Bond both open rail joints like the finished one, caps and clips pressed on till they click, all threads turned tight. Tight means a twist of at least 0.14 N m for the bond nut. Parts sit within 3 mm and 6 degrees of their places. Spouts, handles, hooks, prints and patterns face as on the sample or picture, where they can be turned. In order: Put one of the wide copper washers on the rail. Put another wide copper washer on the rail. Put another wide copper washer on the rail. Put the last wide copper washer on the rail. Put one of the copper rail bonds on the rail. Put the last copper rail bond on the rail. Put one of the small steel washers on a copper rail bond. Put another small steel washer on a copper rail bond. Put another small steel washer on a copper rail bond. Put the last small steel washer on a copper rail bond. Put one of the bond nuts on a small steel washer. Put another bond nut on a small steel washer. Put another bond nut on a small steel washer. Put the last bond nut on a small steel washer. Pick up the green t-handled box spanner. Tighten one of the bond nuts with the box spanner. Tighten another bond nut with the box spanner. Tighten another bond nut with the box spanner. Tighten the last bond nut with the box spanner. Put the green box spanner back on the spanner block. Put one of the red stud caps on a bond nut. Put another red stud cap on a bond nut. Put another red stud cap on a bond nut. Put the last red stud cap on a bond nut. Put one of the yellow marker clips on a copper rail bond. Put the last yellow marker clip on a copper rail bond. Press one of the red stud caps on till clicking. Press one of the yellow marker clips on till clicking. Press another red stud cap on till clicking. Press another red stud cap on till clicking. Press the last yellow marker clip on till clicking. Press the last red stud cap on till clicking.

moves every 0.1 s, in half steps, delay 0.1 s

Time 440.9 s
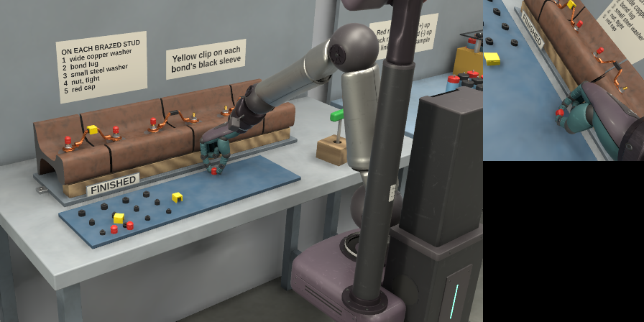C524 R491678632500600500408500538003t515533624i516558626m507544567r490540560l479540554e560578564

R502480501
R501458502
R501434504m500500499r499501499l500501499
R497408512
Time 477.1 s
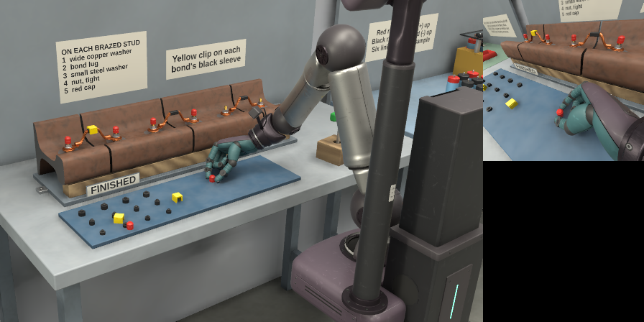C524 R491679622458574448423500564010t516528624i516563626m507544568r490541560l478540554e556581573

Rt499494500i499505500m500500502r500500502l500500502
Rt499496500m500500502r500500502
Rm499500502r500500502l500500502
Rt499503500i500498500m499500503r500499503l501499503
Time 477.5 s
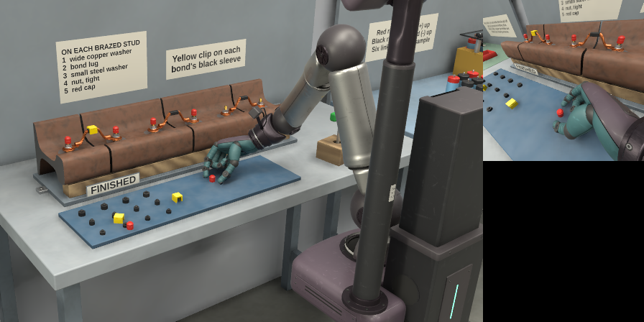C524 R491678622458574448423500564022t516520624i515570625m507544571r490541563l478540557e556581573

Rt499507499i500495499m500500501r500499500l501499501
Rt500507499m500500498r500500498l501500498
Rm500500497
Rm500500497r500500497
Rt499502500i500499500m500500498r500500498l500500498
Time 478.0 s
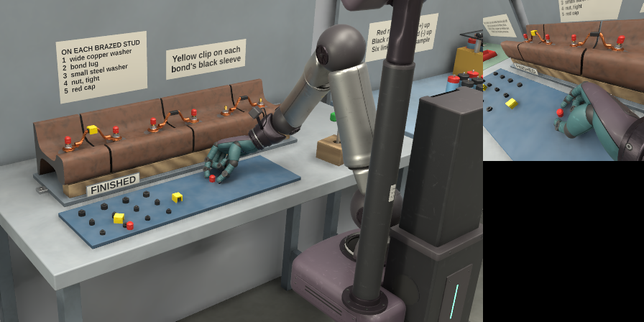C524 R491679622458574448423500564014t516526623i515566624m506544570r490541563l479540556e556581573

R501498498502498499500t499498501i499504501m500500502r500500502l500500502
R501496498510496493500m500501503
R499494496521494483500i500503501m500500502r500501503
R498492493531494480500t499497501i500502501m500500502r500500502l500500502
R498492493534492476500i500502500m500500502
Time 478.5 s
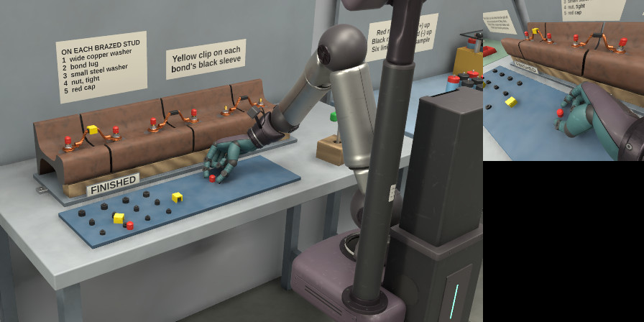C524 R491678622461578451422500562016t516525624i515568625m506544571r490541564l479540558e557580572

R498492493536492477500
R498492493536492477500t499499500m500500502l500499501
R498492493536492477500
R498494491536492477500t500501500i500499500
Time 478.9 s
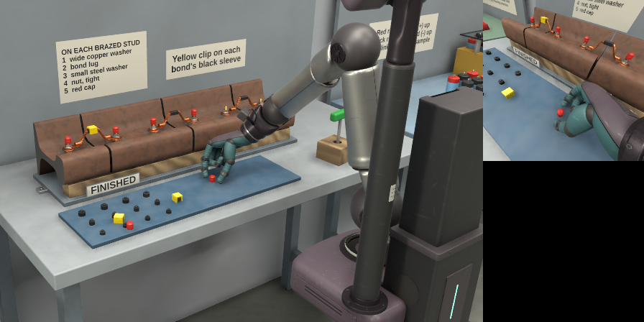C524 R491678621475591466419499559019t515523625i515570625m506544574r490541566l478539560e562578565

R496496491536492477500
R496498491534492476500
R496500493534492476500
R498500493533492478500
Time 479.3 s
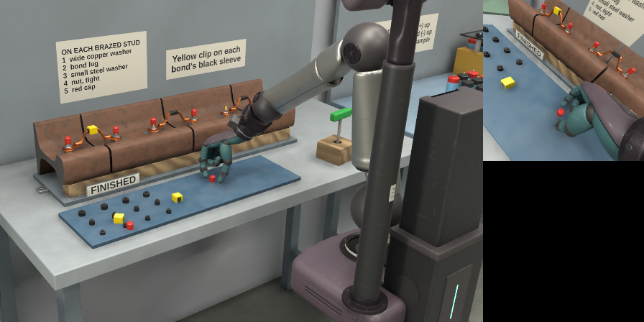C524 R491678621489598485416499555017t515524625i515569625m506544574r490541566l478539560e567577561

R499500496525494484500
hold
hold
R502498501
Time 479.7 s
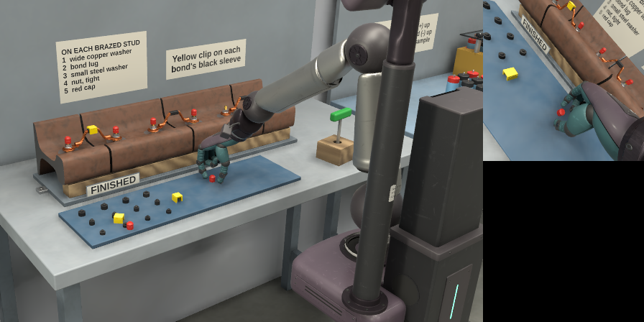C524 R491678620500600500414500551017t515524625i515569625m506544574r490541566l478539560e568576558

hold
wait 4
R502500501t500506500i500496500
R503502503
Rt500506500i500495500
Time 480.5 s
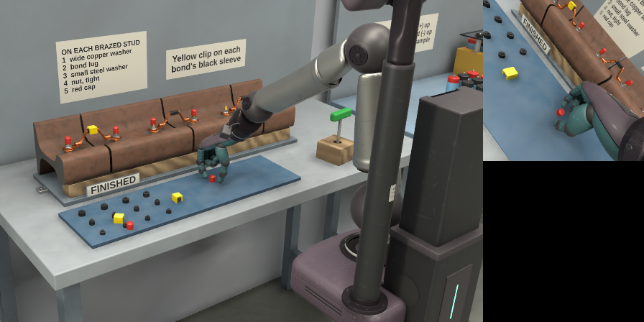C524 R491678621500600500414500551016t515526625i515568625m506544574r490541566l478539560e568576558

Rt500506500i500495500
Rt499506499i500495500
Rt499508499i500495500
Rt500507499i501495500
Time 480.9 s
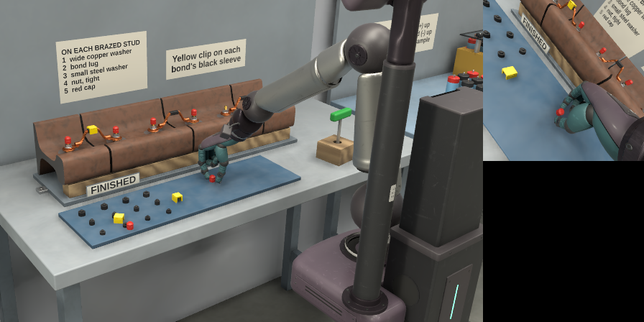C524 R491678621500600500414500551007t515531625i516562626m506544574r490541566l478539560e567576558

Rt500501500i500498500
R502496499t501504498i501495498m500500499l501500499
R502490499t501508497i501492497m500500497r500500497l501500497
R502474501
